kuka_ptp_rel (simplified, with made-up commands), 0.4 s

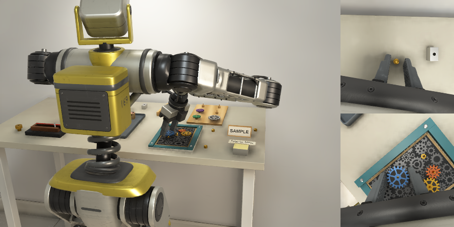R joints 58 51 -82 134 -122 69 17, 322 -89 839, 17 35 -92, 90 -44 0, 45. L joints 72 33 -80 68 66 -62 -155, 631 205 840, 41 -9 -91, -21 -98 0, 27. Torso joints 383. Base. Camera -914 -451 1387, 90 26 -35, 26 -96 -3

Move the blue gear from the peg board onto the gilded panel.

R: PTP_REL {A1 -0.51, A2 -0.14, A3 -0.31, A4 -0.39, A5 -0.69, A6 -0.39, A7 -0.10}
R: GRIP(38.9)
